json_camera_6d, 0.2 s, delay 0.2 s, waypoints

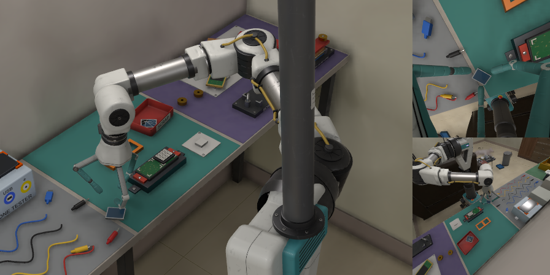R -236 157 1723, -11 77 63, 99 13 2, 47, tips 0 -30 167, 26 15 167, -26 15 168. Camera 1248, 2 -77 -63
{"arm": {"position": [-0.236, 0.157, 1.723], "rotation": [0.065, -0.630, 0.774, 0.992, 0.128, 0.021], "gripper": 0.047, "thumb": [0.000, -0.030, 0.167], "index": [0.026, 0.015, 0.167], "middle": [-0.026, 0.015, 0.168]}}

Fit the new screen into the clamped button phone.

{"arm": {"position": [-0.240, 0.188, 1.717], "rotation": [0.065, -0.625, 0.778, 0.992, 0.128, 0.020], "gripper": 0.048, "thumb": [0.000, -0.030, 0.168], "index": [0.027, 0.016, 0.168], "middle": [-0.027, 0.015, 0.168]}}
